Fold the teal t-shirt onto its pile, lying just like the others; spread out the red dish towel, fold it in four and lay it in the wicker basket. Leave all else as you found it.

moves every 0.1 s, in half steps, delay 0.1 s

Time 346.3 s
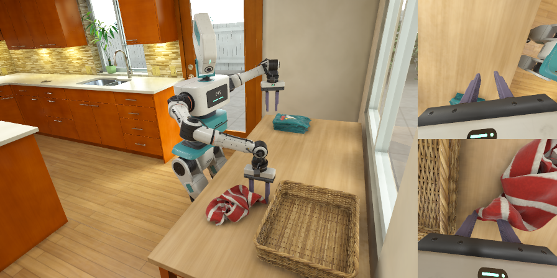C524 R546690489500600500410500544056e475600501 L587628620500600500400500509040e596575693

hold
R500510500
hold
hold
R500508500500500500493
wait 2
R500508500500500500504
hold
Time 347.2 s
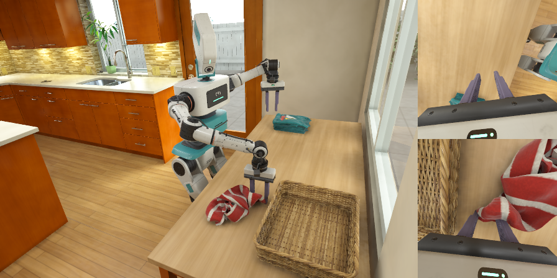C524 R546690489500600500410500544050e475600501 L587628620500600500400500509040e596576693

hold
R498510499500500500493
hold
hold
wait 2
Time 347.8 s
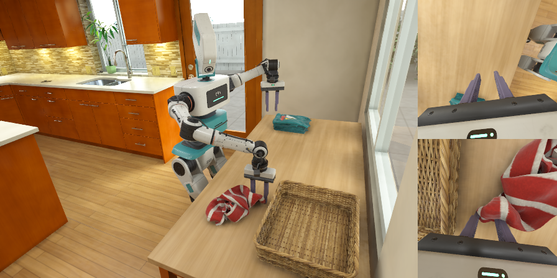C524 R546690489500600500410500544044e475600501 L587628620500600500400500509040e596575693

hold
R497508501500500500493
hold
R500510500
hold
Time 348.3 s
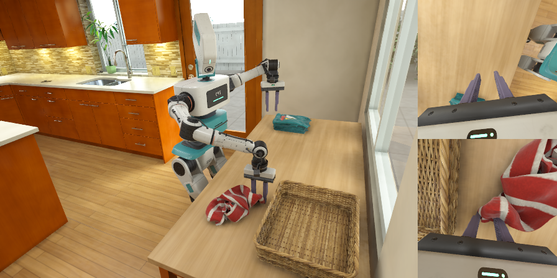C524 R546690489501600500410500544037e475600501 L587628620500600500400500509040e596576693

R498508499500500500494
hold
R497510501
hold
R498510499501500503493
